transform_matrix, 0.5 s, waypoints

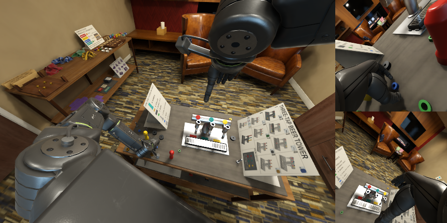R 408 56 569, 0 0 -100, 100 0 0, 81, tips 13 -10 103, 18 89 104, 3 90 105, -11 90 102, -24 88 86. L 350 258 24, 0 0 -100, -99 -12 0, 22, tips 13 -15 104, 13 -64 105, 5 -36 62, -8 -34 56, -18 -33 50. Base. Camera 120 40 775, 56 32 -77, 49 -87 0
right matrix: 0.001 1.000 -0.003 0.408 1.000 -0.001 -0.002 0.056 -0.002 -0.003 -1.000 0.569; gripper: 0.081; thumb: 0.013 -0.010 0.103; index: 0.018 0.089 0.104; middle: 0.003 0.090 0.105; ring: -0.011 0.090 0.102; little: -0.024 0.088 0.086
left matrix: 0.118 -0.993 0.002 0.350 -0.993 -0.118 0.000 0.258 0.000 -0.002 -1.000 0.024; gripper: 0.022; thumb: 0.013 -0.015 0.104; index: 0.013 -0.064 0.105; middle: 0.005 -0.036 0.062; ring: -0.008 -0.034 0.056; little: -0.018 -0.033 0.050
base: 0.000 0.000 0.000

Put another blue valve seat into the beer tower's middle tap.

right matrix: 0.000 1.000 -0.002 0.407 1.000 0.000 -0.002 0.057 -0.002 -0.002 -1.000 0.569
left matrix: 0.118 -0.993 0.003 0.350 -0.993 -0.118 0.000 0.258 0.000 -0.003 -1.000 0.022; gripper: 0.015; thumb: 0.013 -0.020 0.104; index: 0.013 -0.060 0.105
